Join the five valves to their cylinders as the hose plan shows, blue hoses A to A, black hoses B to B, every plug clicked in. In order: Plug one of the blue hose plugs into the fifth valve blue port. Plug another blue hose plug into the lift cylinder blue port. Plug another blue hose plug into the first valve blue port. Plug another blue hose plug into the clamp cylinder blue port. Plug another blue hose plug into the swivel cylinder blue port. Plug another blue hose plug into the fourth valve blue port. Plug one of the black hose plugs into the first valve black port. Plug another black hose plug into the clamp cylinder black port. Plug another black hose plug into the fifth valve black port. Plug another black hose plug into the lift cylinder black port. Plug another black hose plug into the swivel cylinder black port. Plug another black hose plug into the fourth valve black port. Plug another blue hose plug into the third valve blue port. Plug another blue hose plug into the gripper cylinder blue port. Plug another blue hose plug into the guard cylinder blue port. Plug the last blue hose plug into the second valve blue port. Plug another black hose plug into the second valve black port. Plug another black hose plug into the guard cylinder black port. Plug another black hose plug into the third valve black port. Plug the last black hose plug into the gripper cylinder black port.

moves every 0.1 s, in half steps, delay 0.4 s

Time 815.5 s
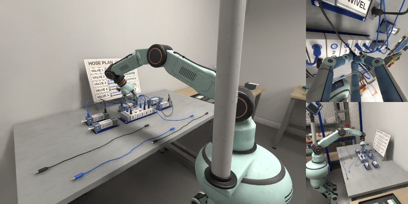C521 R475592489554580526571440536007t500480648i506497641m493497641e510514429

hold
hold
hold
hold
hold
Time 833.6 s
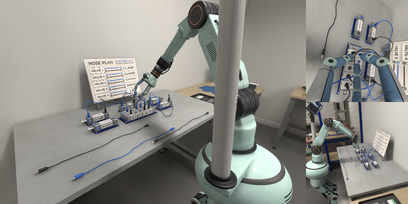C521 R480576466440577479456489589020t500482647i516509647m484509646e553472423

R466500401472520491500
R464500399471522489500
R464500399473522489500
R464498401473522489500
R464498401473522489500
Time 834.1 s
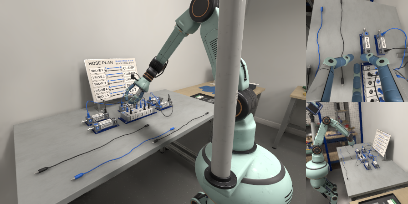C521 R470576439442577473476516596020t500482647i516509647m484509646e551468412

R464500401473522489500
R464502401473520489500
R464500401473520487500
R464498401473522487500
R464500401473522487500
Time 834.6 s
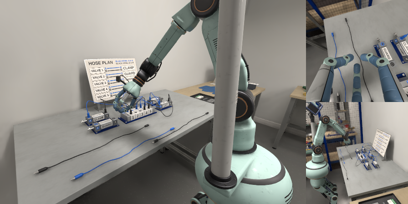C521 R460576412443575466500541591020t500482647i516509647m484509646e549466404

R466502401473520487500
R466508401473520487500
R468528411475522487500
R470552422475520487500
R479578447477518488500
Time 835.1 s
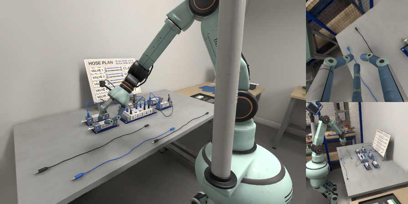C521 R451576385445573460524560577020t500482647i516509647m484509646e544467398

R488596472482516489500
R494604491486510493500
R498600500491506496500
R498562502496504499500
R500520502
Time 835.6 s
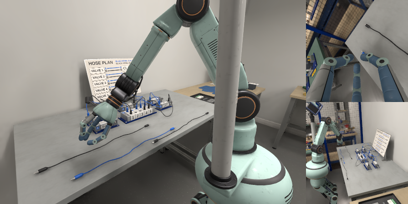C521 R443587362446571454545570555020t500482647i516509647m484509646e530474393

hold
hold
hold
R497526484500498500500
R492552469
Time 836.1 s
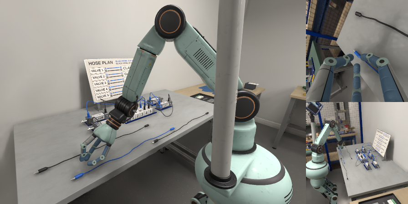C521 R442606361447570452552572547020t500482647i516509647m484509646e516485394

R488554472500498500500
R489542484
R495524495
R500512500
Ri501505501m499505502
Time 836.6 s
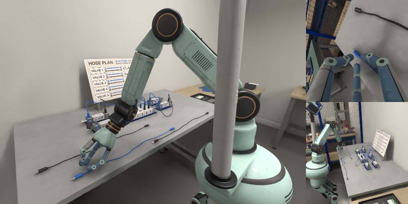C521 R442611358447570451551572547020t500482647i516509647m484509646e512489393

hold
Ri502507501m498507502
Ri502508502m498508503
Ri489498499m511498499
Ri482494490m518494489
Ri484494491m517494490
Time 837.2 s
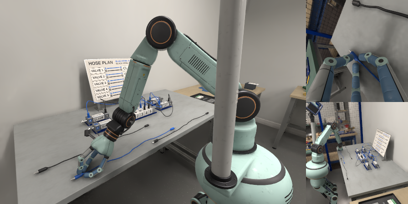C521 R441617356447569451551572547017t500482647i515505645m485504645e508494392

R500502498i493498496m508497495
Ri494501498m506499498
hold
Rt500501499i494500497m506498497
hold
hold
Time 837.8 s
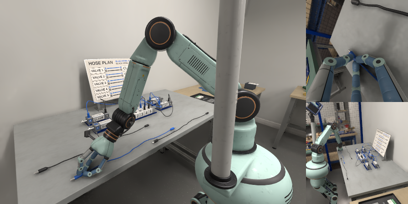C521 R441618356447570451551572547006t500481647i508501642m493501642e508494392

hold
R500460498504496491500
R500426498511492482500
R498428500516490478500i492499496m507497496
R497450505516490478500i490498495m510497495
R491460508518488476500i488497494m511496494
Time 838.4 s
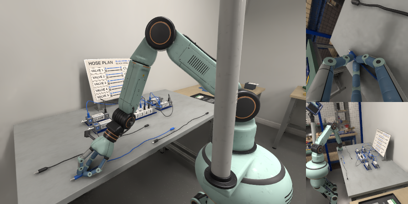C521 R441617355447570451551572547005t500482646i508501643m494501642e508494392

R490464510517488474500i487497493m512496493
R489466518519488474500i486497492m513497492
R489468525521486471500i486497492m514497492
R484472530521484471500
R480478534521484471500
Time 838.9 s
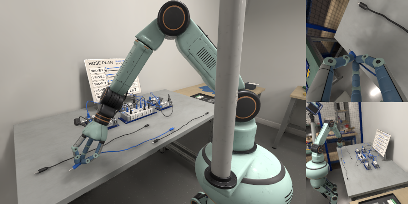C521 R440602356466583457557555561005t500482646i508500643m494500642e517483389

R479484539521484471500
R478488541521484471500
R476494544521482473500
R475498548522482475500
R473502550524480475500
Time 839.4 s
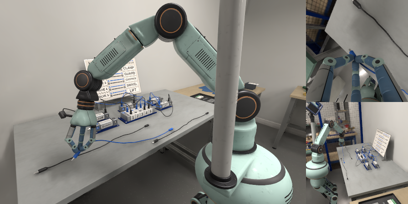C521 R437594363493595470559528576005t500482646i507499643m495499642e513487387

R472502554524480477500
R472504556525478481500
R475504560526478487500
R478504562529476490500
R480502565529476494500
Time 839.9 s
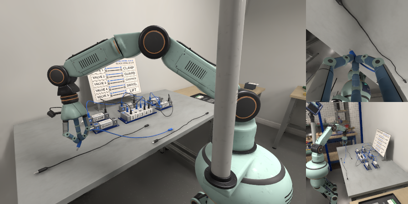C521 R431592377520598491548498588005t500482646i507499643m495499642e500504386

R485502566530474498500
R489502565529474502500
R494502562529476504500
R498504562530476508500
R498504562529476511500
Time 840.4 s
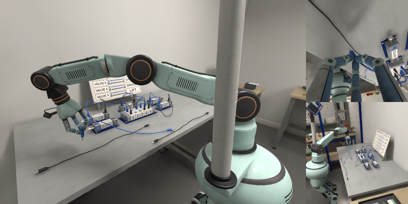C521 R424592394530593520529471591005t500482646i508499643m495499642e491524384

R501502565528476509500
R505502575526478507500
R505502589518484507500
R504502583509492504500
R502502549504496501500
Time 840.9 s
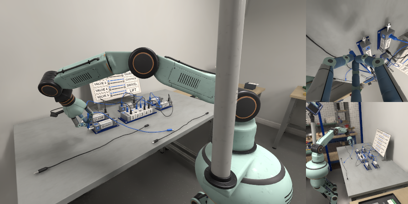C521 R422592413518585550512447584005t500482646i508499643m495499642e494516385

hold
hold
hold
hold
R499504496498500500500
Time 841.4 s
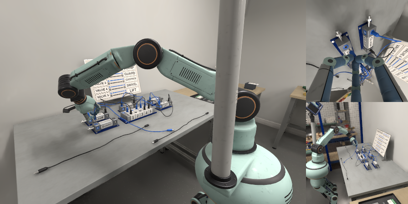C521 R423593433508577563505436577005t500482646i508499643m495499642e497511391

R500508492494500501500
R500510492492500502500
R501510494494500501500
R504512501496500499500
R509514506
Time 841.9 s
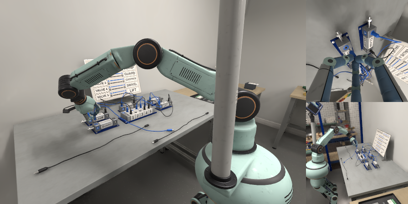C521 R422593432508578563505437578005t500482646i508499643m495499642e497510391

R507516507
R500516502
R498522498
R499526496
R500526498i485496491
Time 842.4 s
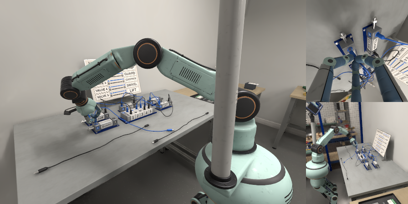C521 R424597432508580559505440580005t500482646i508499643m495499642e498510392

R502530498m514495491
R500530498m514495491
R499524496
R502520498
R500516500
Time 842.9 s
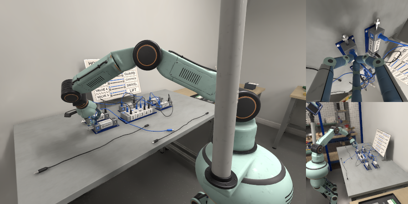C521 R424600431508580560505440580005t500482646i508502643m495501642e497512392

R501506504
R502498508
R499494506
R499492504i485496491m514496491
Rm515498492
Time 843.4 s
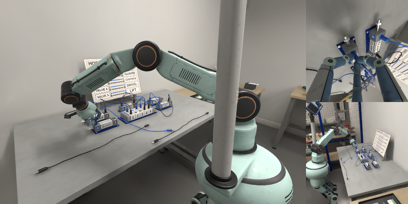C521 R424600431508580560505440580006t500482646i508504644m494504643e496512391

R500494500i485496491m515496491
hold
Rm515496490
hold
hold
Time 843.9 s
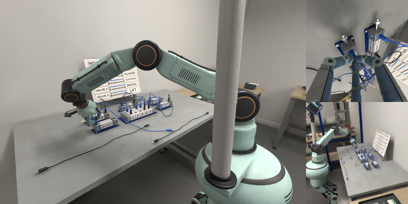C521 R424599432508580559505440580004t500482646i508499643m495498642e497512392

R500500498t500500501i507512503m493509503
R499494494i511515505m484514506
R497460476i512516505m483517506
R498424462i507507503m489510504
R508408468496494491500i501499500m499502500
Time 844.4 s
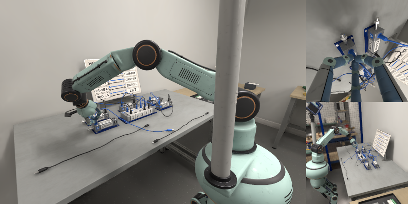C521 R424599432508580559505440580005t500482646i508498643m495497642e497512392

R524412485492488481500t500500499i498497499m503497499
R555438501486478470500m504497499
R585466508482472461500i498498500
R600486513479468455500i499499500
R604496512475466454500
